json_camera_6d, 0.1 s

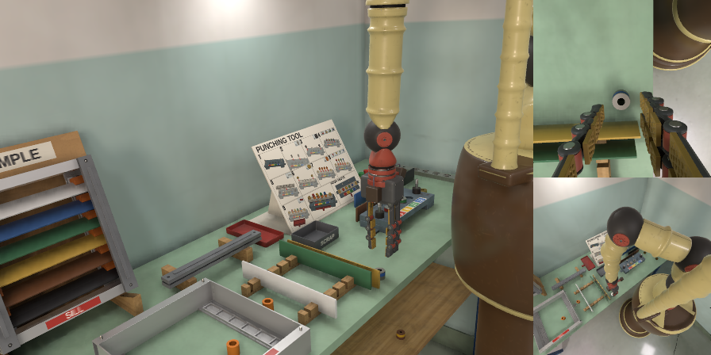R 286 164 1199, 8 94 33, 73 17 -66, 42. Base. Camera 1483, -7 -94 -33
{"arm": {"position": [0.286, 0.164, 1.199], "rotation": [0.682, -0.290, 0.671, 0.727, 0.172, -0.665], "gripper": 0.042}, "base": [0.000, 0.000, 0.000]}

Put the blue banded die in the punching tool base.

{"arm": {"position": [0.285, 0.172, 1.201], "rotation": [0.682, -0.290, 0.672, 0.728, 0.172, -0.664], "gripper": 0.042}, "base": [0.000, 0.000, 0.000]}
